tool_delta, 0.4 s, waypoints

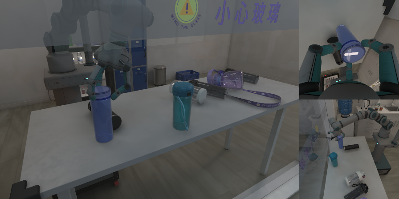R -169 236 613, -35 94 -2, -94 -35 -5, 73, tips 0 -36 178, 45 26 180, -43 25 180. Camera 434, -1 40 92, 100 2 0

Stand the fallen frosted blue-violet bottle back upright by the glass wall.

R505497494502505485485t500502499i493498499m506497499
